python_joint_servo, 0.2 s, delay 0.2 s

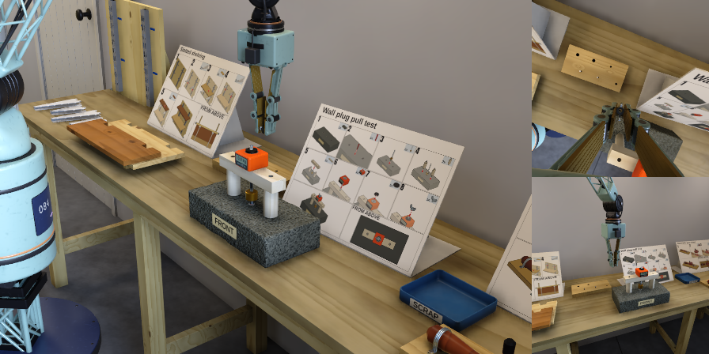R joints 4 29 101 1 50 -60, 771 -51 214, 0 1 -100, 82 -57 0, 17. Torso joints 45. Base. Camera 877 -1684 766, -6 92 -39, 100 7 1
arm.servo_j([0.073, 0.506, 1.765, 0.009, 0.870, -1.039])
arm.gripper.move(0.017)
torso.move(0.045)
base.move(0.000, 0.000, 0.000)

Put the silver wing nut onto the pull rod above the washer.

arm.servo_j([0.154, 0.488, 1.721, 0.000, 0.931, -1.640])
arm.gripper.move(0.000)
